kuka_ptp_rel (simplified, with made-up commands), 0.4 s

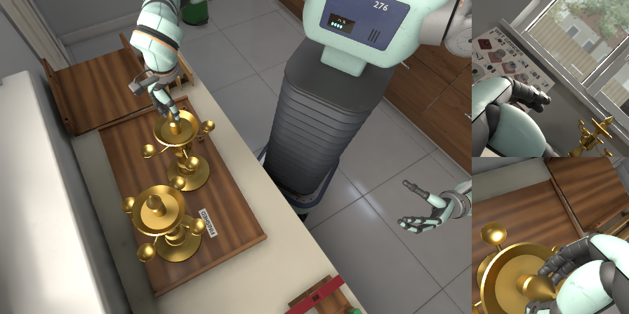R joints 75 56 -48 84 139 -148 -157, 541 -257 314, 11 46 -88, -20 -86 -47, 26, tips 13 20 104, 20 59 106, 5 59 105. L joints 5 80 -37 107 31 48 96, 415 292 249, 17 -98 9, -98 -18 -9, 81, tips 13 10 103, 18 -89 104, 3 -89 105. Torso joints 284. Camera 807 71 829, -43 -24 -87, -53 85 2

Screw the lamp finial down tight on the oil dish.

R: PTP_REL {A1 7.05, A2 2.17, A3 -11.86, A4 -0.98, A5 4.96, A6 10.30, A7 34.70}
R: GRIP(9.0)
R: SET_thumb({thumb_x 1.4, thumb_y 6.9, thumb_z -1.8})
R: SET_index({index_x -0.8, index_y -3.2, index_z -0.7})
R: SET_middle({middle_x 0.0, middle_y -2.2, middle_z -0.7})
L: PTP_REL {A1 -0.01, A2 0.10, A3 0.10, A4 0.13, A5 0.13, A6 -0.09, A7 -0.01}
